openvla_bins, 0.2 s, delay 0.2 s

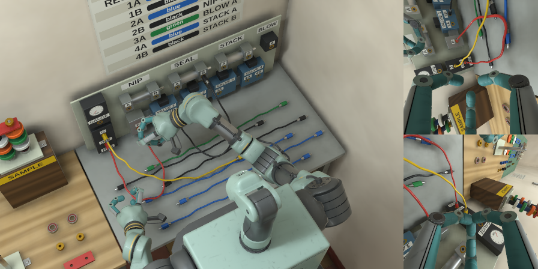R -196 19 1784, -78 42 47, -63 -51 -58, 0, tips 0 -5 133, 9 5 132, -8 5 132. L -231 196 1769, -21 -54 82, 43 70 57, 29, tips 0 23 132, 19 -11 132, -19 -11 132. Base. Camera 1761, -1 -51 -86

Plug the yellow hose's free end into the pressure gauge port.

128 128 128 128 128 128 0 128 128 128 128 128 128 128 128 128 130 114 121 138 124 130 52 128 128 128 128 128 128 128 128 128 128 128 128
